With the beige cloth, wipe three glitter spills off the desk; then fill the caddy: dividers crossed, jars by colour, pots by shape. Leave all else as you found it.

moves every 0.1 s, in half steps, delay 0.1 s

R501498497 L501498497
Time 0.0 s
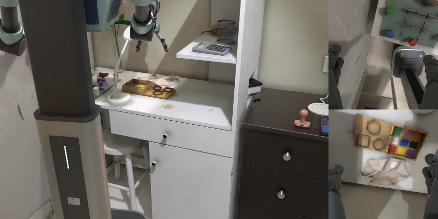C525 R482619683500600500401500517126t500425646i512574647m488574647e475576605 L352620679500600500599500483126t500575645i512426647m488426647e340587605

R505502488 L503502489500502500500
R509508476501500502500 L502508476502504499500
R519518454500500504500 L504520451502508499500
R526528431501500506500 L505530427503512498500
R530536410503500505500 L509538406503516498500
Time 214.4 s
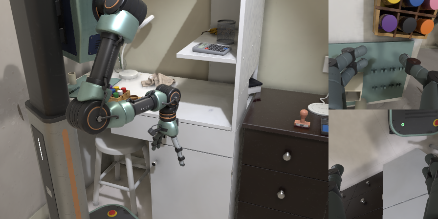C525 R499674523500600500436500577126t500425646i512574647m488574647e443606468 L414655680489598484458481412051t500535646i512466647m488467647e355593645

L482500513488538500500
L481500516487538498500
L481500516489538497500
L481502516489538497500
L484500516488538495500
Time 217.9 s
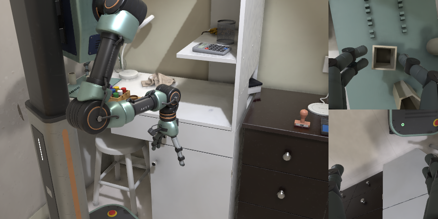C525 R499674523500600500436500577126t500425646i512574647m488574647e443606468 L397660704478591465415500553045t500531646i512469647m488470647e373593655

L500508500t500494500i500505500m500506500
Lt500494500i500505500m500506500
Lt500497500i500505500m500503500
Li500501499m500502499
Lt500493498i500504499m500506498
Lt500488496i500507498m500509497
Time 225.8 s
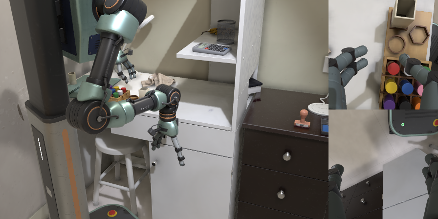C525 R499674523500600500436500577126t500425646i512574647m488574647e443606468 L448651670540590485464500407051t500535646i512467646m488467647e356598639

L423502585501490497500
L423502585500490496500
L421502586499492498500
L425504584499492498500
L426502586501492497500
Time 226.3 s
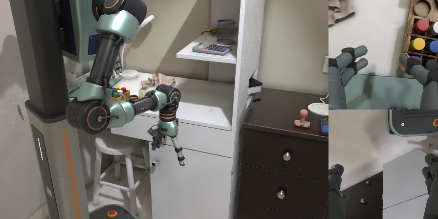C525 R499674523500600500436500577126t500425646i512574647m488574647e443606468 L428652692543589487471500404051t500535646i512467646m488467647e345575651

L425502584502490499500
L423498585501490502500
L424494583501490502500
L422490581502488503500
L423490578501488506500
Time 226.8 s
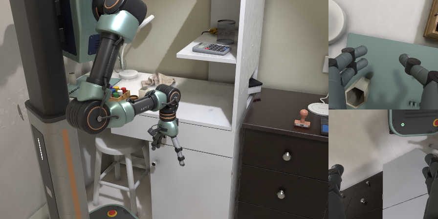C525 R499674523500600500436500577126t500425646i512574647m488574647e443606468 L408652715544590492480501402051t500535646i512467646m488467647e346570655

L431494569500488507500
L445502556500490504500
L464512533500492504500
L485518514
L495512503
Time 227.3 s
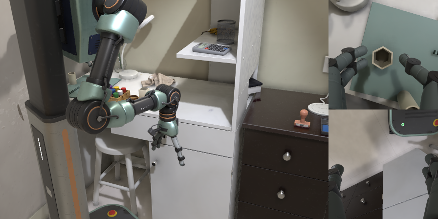C525 R499674523500600500436500577126t500425646i512574647m488574647e443606468 L396654727541591494487500401051t500535646i512467646m488467647e353576657

hold
L501498497
hold
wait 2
L501496497
hold
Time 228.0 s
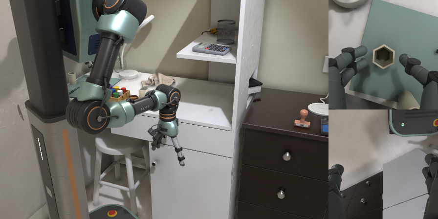C525 R499674523500600500436500577126t500425646i512574647m488574647e443606468 L396654727541591495487500401051t500535646i512467646m488467647e353576657

L501496497
hold
hold
L501508497
L501516497
L502522496
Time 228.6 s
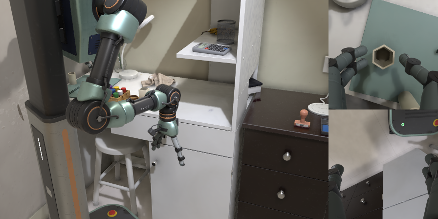C525 R499674523500600500436500577126t500425646i512574647m488574647e443606468 L396656727541591495487500401051t500535646i512467646m488467647e354578657

L502520499t500496500i500504500m500505500
L501518497t500495500i500505500
L501514497t500495500m500505500
L501508497t500495500i500505500m500506500
Lt500495500i500505500m500506500
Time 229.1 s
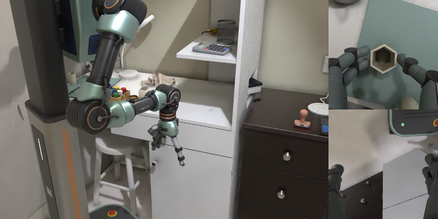C525 R499674523500600500436500577126t500425646i512574647m488574647e443606468 L396661727541591495487500401040t500529646i512472646m488472647e357581656

Lt500495500i500505500m500506500
Lt500499499i500501500m500502499
Lt500494498i500503499m500505498
Lt500489496i500507498m500508497
Lt500485496i500509497m500511497
Lt500486496
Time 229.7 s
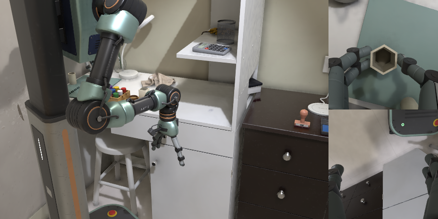C525 R499674523500600500436500577126t500425646i512574647m488574647e443606468 L396661727541591495487500401036t500527645i512474646m488475646e357581656

L501494497i500509498
L501486497
L505480492
L521476476501498502500
L540478458
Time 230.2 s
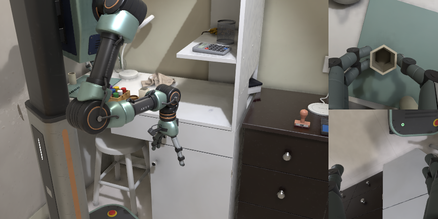C525 R499674523500600500436500577126t500425646i512574647m488574647e443606468 L397659726540591495488500401035t500527645i512474646m488475646e353578656

L557480436498498501500
L571482423498496501500
L577482415497496502500
L579484414497496502500
L576480413497496502500
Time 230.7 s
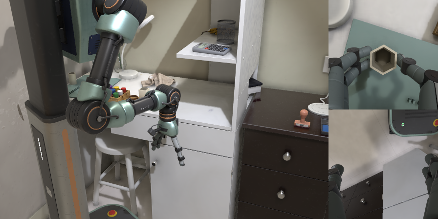C525 R499674523500600500436500577126t500425646i512574647m488574647e443606468 L413654709538592495491498400035t500527645i512474646m488475646e345570654

L572478413499496503500
L568472411499496503500
L565470410498494501500
L561468408500494500500
L557470404500494500500
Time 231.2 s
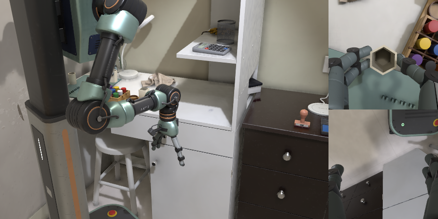C525 R499674523500600500436500577126t500425646i512574647m488574647e443606468 L431649686536593496495498400035t500527645i512474646m488475646e343570652

L552474399500494500500
L551480398501494497500
L548490401501494497500
L546500405501494497500
L545512411501494497500
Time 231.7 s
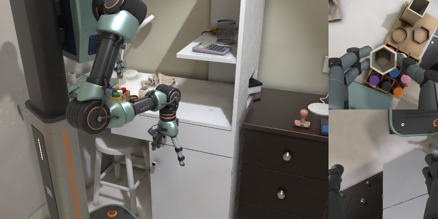C525 R499674523500600500436500577126t500425646i512574647m488574647e443606468 L445644661538593499500499400035t500527645i512474646m488475646e348594636

L539520421502494496500
L537530422502494496500
L536536427501496497500
L535540433501496497500
L525538452
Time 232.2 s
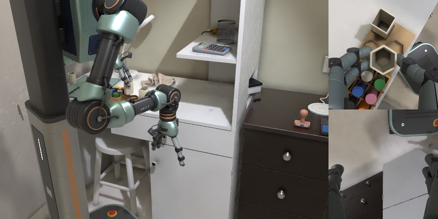C525 R499674523500600500436500577126t500425646i512574647m488574647e443606468 L455651642540591502505500400035t500527645i512474646m488475646e366616598

L515528475502498499500
L507516491
hold
hold
hold
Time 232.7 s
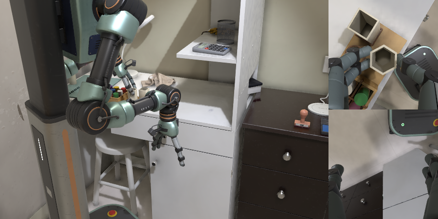C525 R499675523500600500436500577126t500425646i512574647m488574647e443606468 L458656637541591503506501400035t500527645i512474646m488475646e371617589

hold
hold
L498500501
hold
L498500501
hold
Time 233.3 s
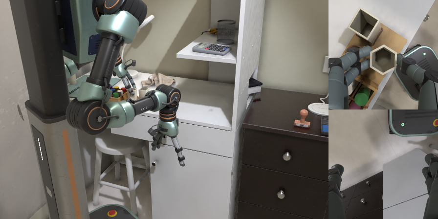C525 R499675523500600500436500577126t500425646i512574647m488574647e443606468 L458656637541591503506501400035t500527645i512474646m488475646e371617589

hold
L500502500
L500506500
L500510500
L499512498
L499512498
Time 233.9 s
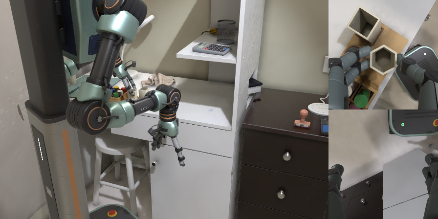C525 R499675523500600500436500577126t500425646i512574647m488574647e443606468 L458658637541591503506501400035t500527645i512474646m488475646e371617589

L500510500
L500506500
hold
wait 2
Lt500494499i500505499m500505499
Lt500501500i500501500m500501500
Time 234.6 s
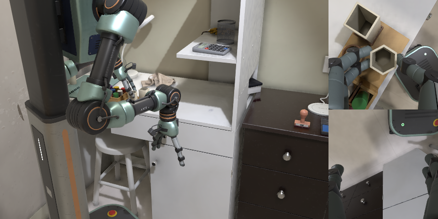C525 R499675523500600500436500577126t500425646i512574647m488574647e443606468 L458660637541591503506501400035t500527645i512474646m488475647e371617588

Lt500501500i500498500m500499500
Lt500502500i500497500m500497500
Lt500502500i500497500m500497500
hold
Li500498500m500498500
Lt500501500m500498500
L500490500t500501500
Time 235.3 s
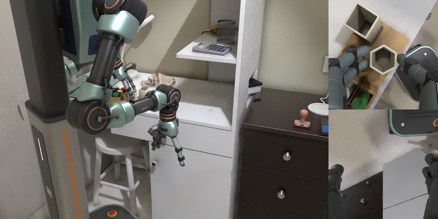C525 R499675523500600500436500577126t500425646i512574647m488574647e443606468 L458660637541591503506501400044t500531645i512470646m488470647e371617588

L500478500
L495470503501502502500
L488468507502508503500
L474474515501514506500t500502500i500498500m500498500
L460478526501522509500
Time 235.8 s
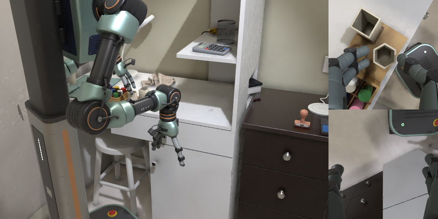C525 R499675523500600500436500577126t500425646i512574647m488574647e443606468 L454653639538592502500502400046t500532645i512469646m488469647e368616594

L449484535502530511500
L445488540501534513500
L444492543501536513500
L444494543500538512500
L444496543500538512500
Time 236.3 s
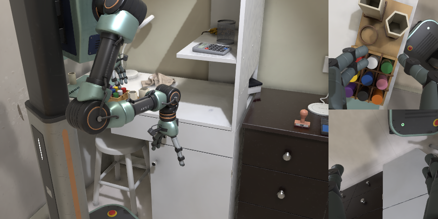C525 R499675523500600500436500577126t500425646i512574647m488574647e443606468 L440651650527596492468501405048t500533645i512468646m488468647e351602625

L442498544500538512500
L443502545499538510500
L445504544498538508500
L448504545496538509500
L445506544496538509500
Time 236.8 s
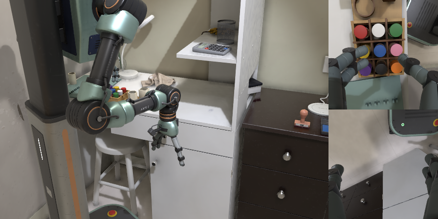C525 R499674523500600500436500577126t500425646i512574647m488574647e443606468 L426652660516597484441496419048t500533645i512468646m488468647e343582644

L445506544497538507500
L447506543496538505500
L447506543494538506500
L447506543494538506500
L444504543495538503500
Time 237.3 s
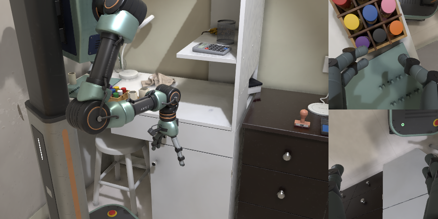C525 R499674523500600500436500577126t500425646i512574647m488574647e443606468 L412654671504597476418489444048t500533645i512468646m488468647e343573651

L444504543494538501500
L439504543492540502500
L443502541492540502500
L441502542493540500500
L441500542493538497500
